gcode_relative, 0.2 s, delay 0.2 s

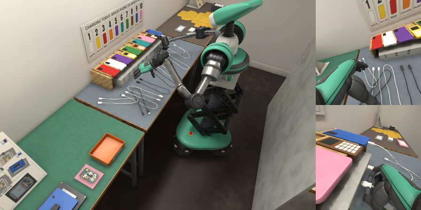R 625 -177 32, 43 -2 -90, -1 -100 2, 4, tips 17 33 106, 20 60 108, 7 45 63, -10 43 55, -22 42 50. L 435 428 203, 7 -16 -98, -91 -42 0, 96, tips 15 12 123, 21 -106 124, 4 -106 125, -13 -107 122, -28 -104 102. Base. Camera -85 1346 1014, 28 -64 -72, -88 -46 6

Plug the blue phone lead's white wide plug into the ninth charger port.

T1 G91 G1 X0.0 Y0.0 Z0.0 A0.0 B0.0 C0.0 S0.0
T1 M100 (thumb) 0.2 1.2 -0.7
T1 M100 (index) 0.4 -1.1 -0.5
